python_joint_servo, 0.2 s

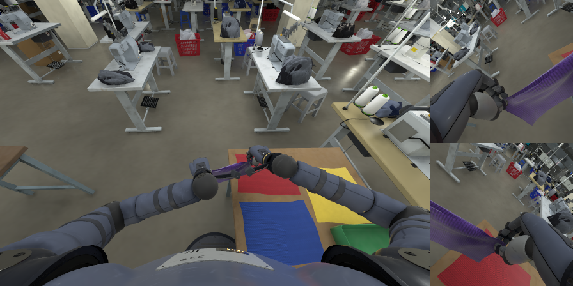R joints 27 53 -57 125 15 -62 55, 464 -167 212, 13 4 -99, 96 25 14, 1, tips 17 42 122, 20 59 125, 4 57 125, -12 53 122, -27 55 109. L joints 26 19 -69 122 -14 -107 78, 409 44 212, 13 4 -99, -96 -24 -14, 0, tips 16 -46 122, 22 -59 125, 4 -56 124, -12 -54 121, -27 -55 109. Torso joints 881. Base. Head 0 52. Camera 127 0 785, 61 0 -79, 0 -100 0
right.servo_j([0.467, 0.924, -0.992, 2.187, 0.256, -1.078, 0.956])
right.gripper.move(0.001)
right.move_thumb(0.017, 0.042, 0.122)
right.move_index(0.020, 0.059, 0.125)
right.move_middle(0.004, 0.057, 0.125)
right.move_ring(-0.012, 0.053, 0.122)
right.move_little(-0.027, 0.055, 0.109)
left.servo_j([0.449, 0.333, -1.205, 2.133, -0.252, -1.876, 1.356])
left.gripper.move(0.000)
left.move_thumb(0.016, -0.046, 0.122)
left.move_index(0.022, -0.059, 0.125)
left.move_middle(0.004, -0.056, 0.124)
left.move_ring(-0.012, -0.054, 0.121)
left.move_little(-0.027, -0.055, 0.109)
torso.move(0.881)
base.move(0.000, 0.000, 0.000)
head.move(-0.002, 0.909)

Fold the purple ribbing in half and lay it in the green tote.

right.servo_j([0.462, 0.928, -0.991, 2.196, 0.250, -1.080, 0.960])
right.gripper.move(0.000)
right.move_thumb(0.017, 0.055, 0.117)
right.move_index(0.020, 0.049, 0.122)
right.move_middle(0.005, 0.053, 0.123)
left.servo_j([0.447, 0.333, -1.209, 2.140, -0.258, -1.881, 1.357])
left.move_thumb(0.017, -0.057, 0.117)
left.move_index(0.021, -0.048, 0.121)
left.move_middle(0.004, -0.054, 0.123)
left.move_little(-0.027, -0.056, 0.109)
base.move(0.030, 0.000, 0.000)
